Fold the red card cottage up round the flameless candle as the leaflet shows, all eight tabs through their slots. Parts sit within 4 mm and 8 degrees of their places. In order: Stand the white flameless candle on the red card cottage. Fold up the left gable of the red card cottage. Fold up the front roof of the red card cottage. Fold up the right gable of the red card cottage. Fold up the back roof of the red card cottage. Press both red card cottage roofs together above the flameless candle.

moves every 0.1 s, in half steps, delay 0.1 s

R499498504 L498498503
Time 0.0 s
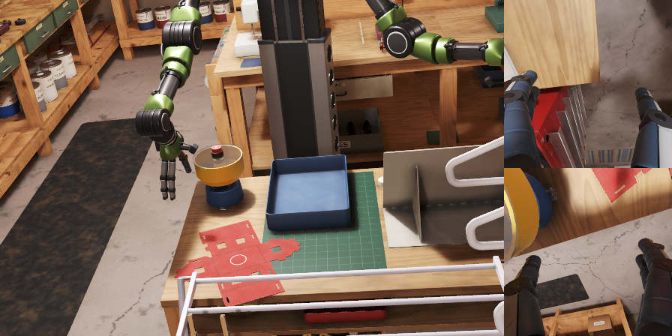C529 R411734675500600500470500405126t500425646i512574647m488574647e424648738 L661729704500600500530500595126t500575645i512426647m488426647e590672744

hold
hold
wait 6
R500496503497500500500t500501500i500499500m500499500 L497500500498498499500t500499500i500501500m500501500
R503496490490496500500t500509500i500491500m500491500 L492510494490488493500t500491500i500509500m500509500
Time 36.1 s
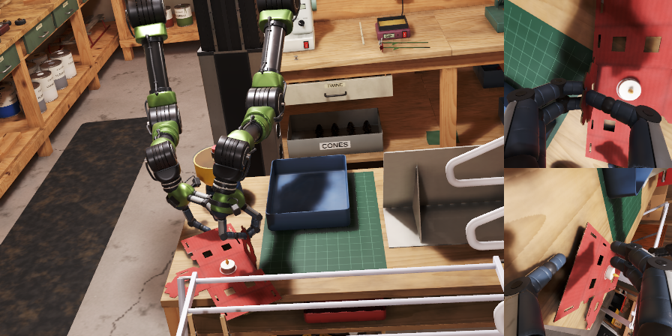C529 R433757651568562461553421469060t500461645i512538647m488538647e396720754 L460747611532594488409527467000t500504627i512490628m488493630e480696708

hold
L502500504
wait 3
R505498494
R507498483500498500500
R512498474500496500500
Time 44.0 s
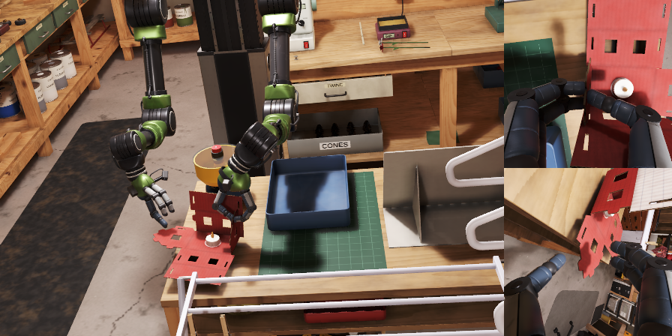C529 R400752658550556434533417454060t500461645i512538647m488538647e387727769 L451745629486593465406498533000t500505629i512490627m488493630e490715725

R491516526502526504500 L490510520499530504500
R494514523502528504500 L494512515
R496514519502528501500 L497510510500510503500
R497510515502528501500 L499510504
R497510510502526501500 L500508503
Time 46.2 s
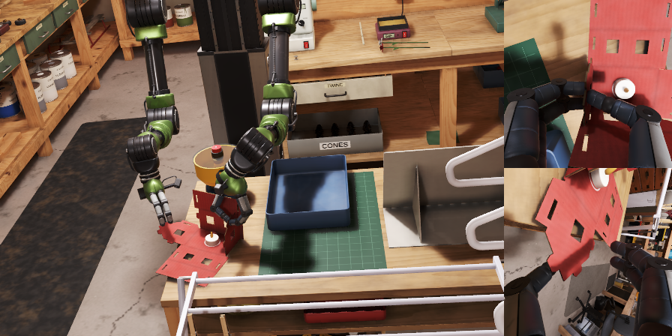C529 R400757654527559424519419445060t500461645i512538647m488538647e390728771 L448749632488594468412505547000t500505628i512490627m488493630e488714724

R502490501 L490508507489500477500
R504476501
R508460499499500502500
R516446495497500500500
R525440489t500501500
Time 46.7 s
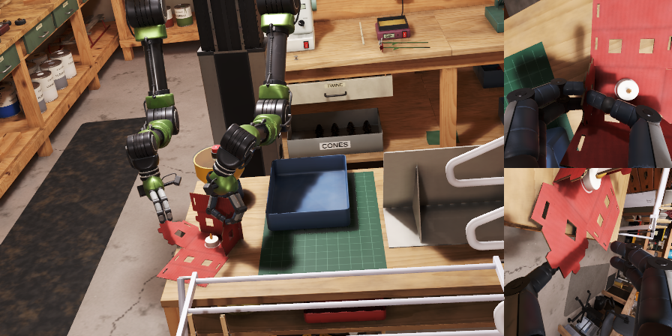C529 R400754654527558424519419445060t500460645i512538647m488538647e390727771 L446749633501592461414520546000t500505628i512490627m488493630e484715727

R535440486
R540444482498500499500
R547452480497500498500
R551458478
R548470478 L500506503500500503500
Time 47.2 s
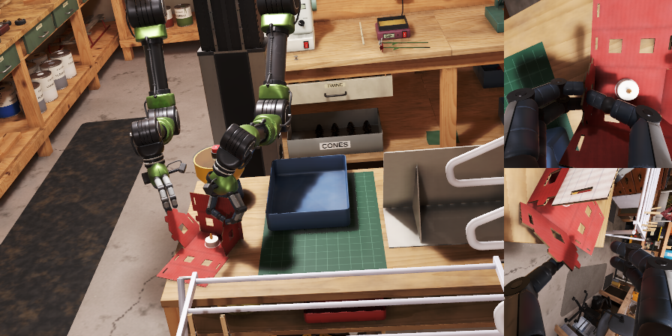C529 R407742651527557422519418446060t500461645i512538647m488538647e392726765 L446749633501592461414520546000t500505628i512490627m488493630e484715727

R541478481497500500500 L500506503503500507500
R533488485 L500506503504500508500
R527494490 L502506501506500509500
R520496492
R515498493
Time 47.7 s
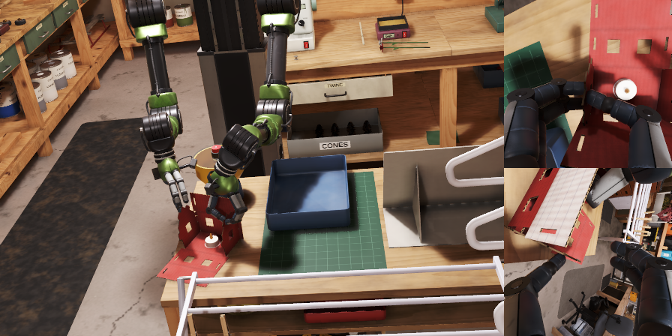C529 R416738647527556422519417447060t500461645i512538647m488538647e395724761 L446749633497593463413516547000t500505628i512490627m488493630e485715726

R515498493
R514500495
R514500495
R514500495
Rt500500501
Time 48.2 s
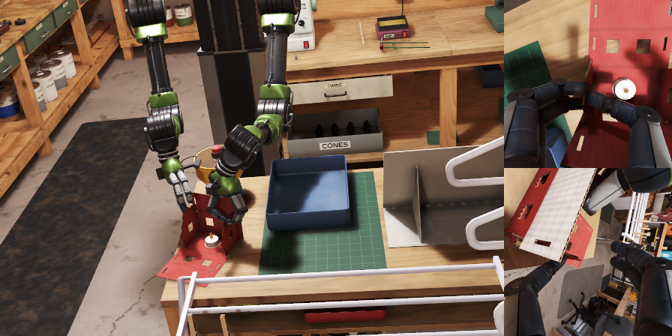C529 R418737645527556422519417448059t500461645i512538647m488538647e396723760 L446749633496593464413514547000t500505628i512490627m488493630e485715726

hold
Rt500502501
R507500497t500503500
hold
Rt500504500
R506498499
R500498500t500504500
R495500504 L499506504500502503500
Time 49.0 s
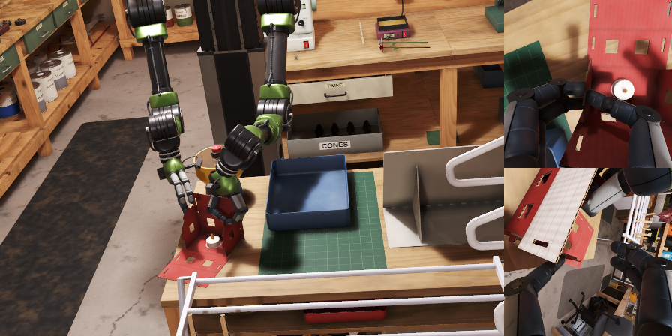C529 R419737645527557422520418447061t500460646i512538647m488538647e397722759 L447749632496593464413514547000t500505628i512490627m488492630e485714726

R491500506t500504500 L500504503502502504500
R484498508 L503502502502500504500
R476498512 L506500502504500505500
R461504509500498500500t500499500 L507498500503500507500
R441512499498492499500t500498500 L506496502501500506500
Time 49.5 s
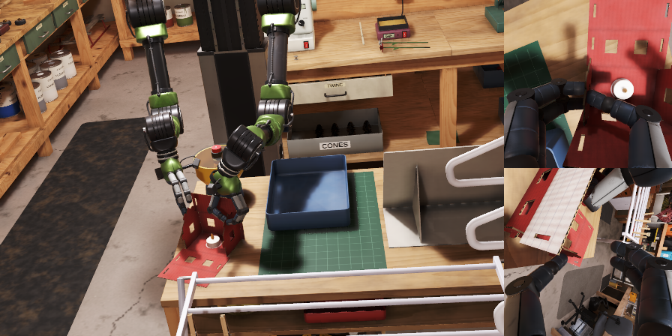C529 R417737646527556422519417448057t500463646i512538647m488538647e396723760 L447749632494593465413512547000t500505628i512490627m488493630e486714725

R433522473498486499500 L505494504498500506500
R438534445497480498500t500498500 L505494506494500505500
R449544421495474496500 L504494508492500504500
R458550408495472496500 L504494508491500506500
R461550405494472495500 L503494510489500505500
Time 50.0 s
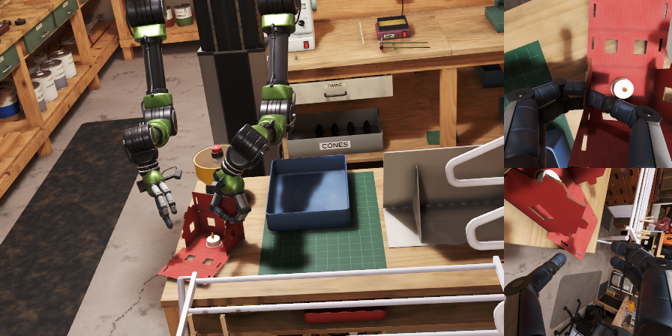C529 R405743639536554424523416451060t500461646i512538647m488538647e390721756 L448748633490592463412509547000t500505628i512490627m488493630e487716727

R461550405494472495500 L505496511489500505500
R466548414489474495500 L503496512489500505500
R481542424486478492500 L503498512489500505500
R493532445486486492500 L503498510492500504500
R500518470 L503498507495500504500
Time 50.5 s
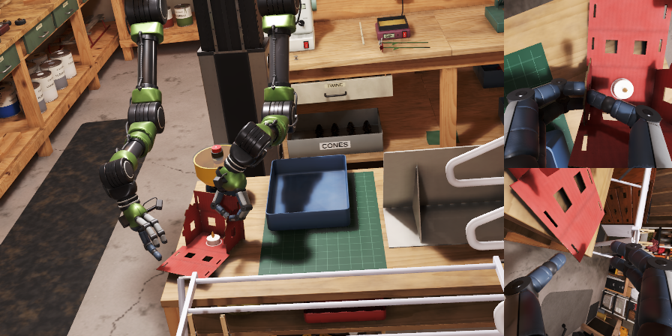C529 R399754619553548430528412462060t500461646i512538647m488538647e384708737 L449748634487589456412510546000t500505628i512490627m488493630e489719732

hold
hold
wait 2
Li500508495m500515489
hold
R503498502
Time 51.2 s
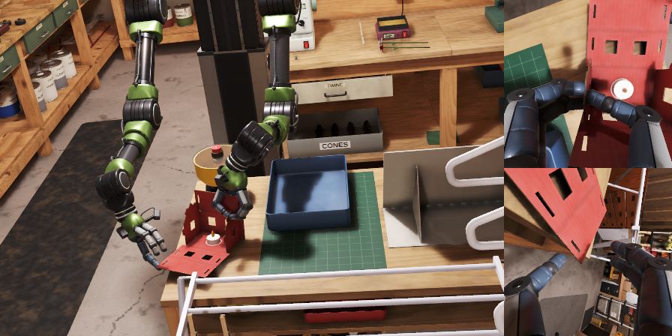C529 R399756615556544430527410466060t500461646i512538647m488538647e383704733 L449747635486588454412510546000t500505628i512490627m488493630e490720734

hold
hold
hold
R507498493 L498502503498500499500
R516498485500498500500 L498504503498500496500
R522498476 L498506503
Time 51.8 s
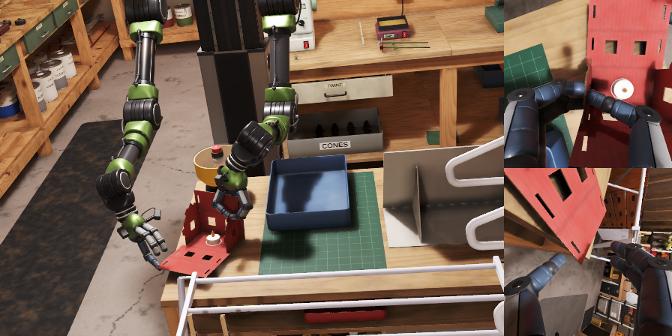C529 R399756615556544430527410466060t500461646i512538647m488538647e383703733 L449747635486588454412510546000t500505628i512490627m488493630e489720734

R523500475500496500500
R524500473 L499506504
R524498478 L500506503
R518496486 L498508499506498495500
L495512494511498491500
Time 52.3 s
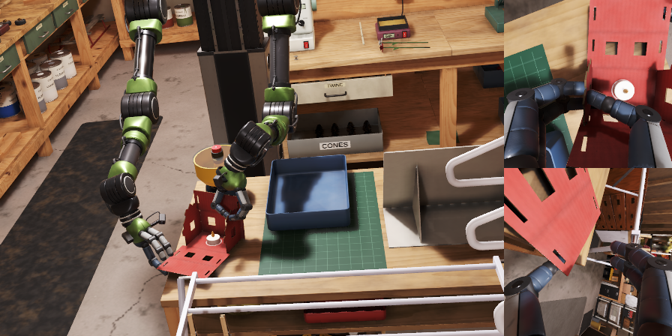C529 R404757609558544431528410466060t500461646i512538647m488538647e384694725 L448748635488588454412512546000t500505628i512490627m488493630e489720734

R503494500 L493512490517498487500
L493514490518500486500
R500492503 L495512494516500485500
R500490503 L497510498512500487500
R504478505502500501500t500501499 L498508499507500490500
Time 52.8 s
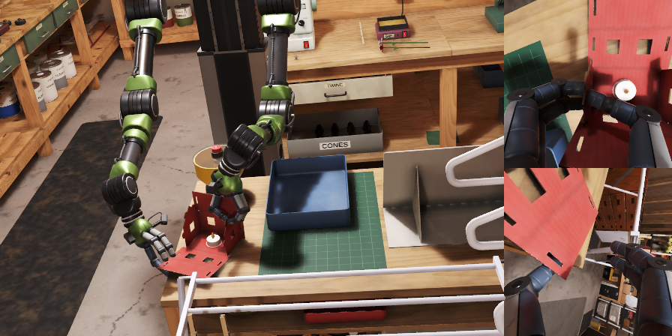C529 R405756608558544431528410466060t500460646i512538647m488538647e385692724 L448749633496593463413515547000t500505628i512490627m488493629e485715726

R510464507503500502500
R515452511505498504500
R519444514505498504500
R523440519504500505500 L500508500
R528442523505500506500
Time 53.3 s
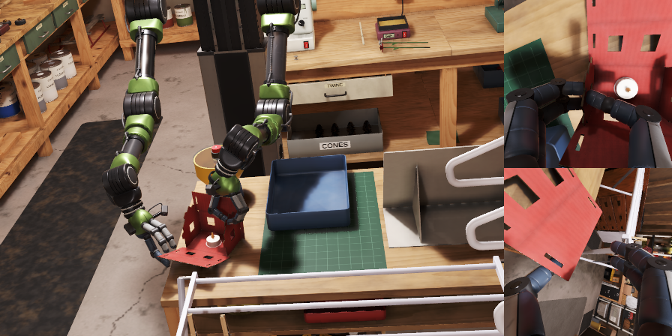C529 R407749609557546432530411465060t500461645i512538647m488538647e386696726 L447749633499594465413517547000t500505628i512490627m488493629e485714725

R534448525509500509500
R541454525511500508500t500501501
R542460528511500508500 L500508500500500503500
R536468531508500506500 L500508500501500506500
R528474533505500504500 L499508502500500507500
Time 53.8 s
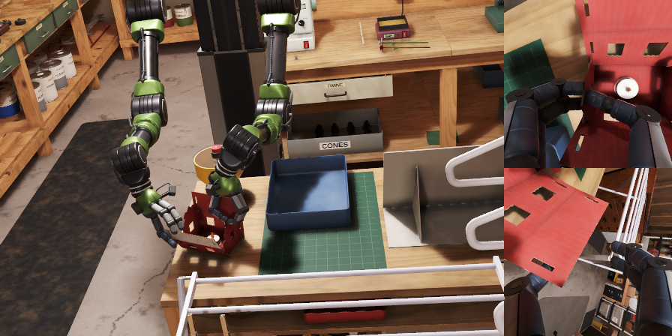C529 R414738614554553435535415459060t500461646i512538647m488538647e390700729 L447749632499594465413517547000t500504628i512489627m488493629e485714725

R520480530 L499508502500500507500
R516484529
R513488529
R511490525
R508494520
